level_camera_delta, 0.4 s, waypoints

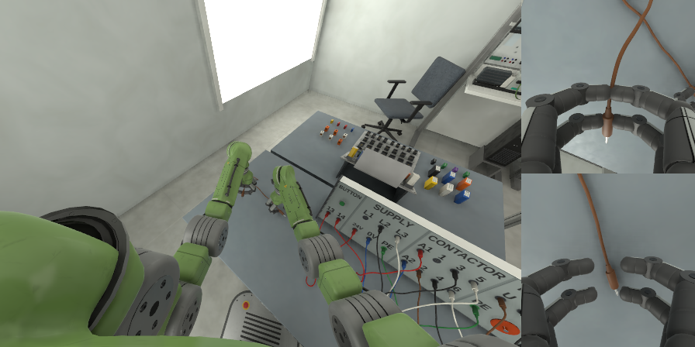R 93 781 426, 0 100 0, 91 0 42, 25, tips 18 -21 130, 18 20 130, -18 20 130, -18 -20 131. L -79 697 472, 0 100 0, 99 0 -12, 0, tips 18 8 129, 18 -4 128, -18 -11 130, -18 12 130. Base. Head 14 50. Camera 1660, 0 77 64, 100 0 0

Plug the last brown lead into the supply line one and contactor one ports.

R499517504501472500501t500499501i500500500m500500500r500500500 L500500500t500494496i500510493m500514492r500486492 B500500500
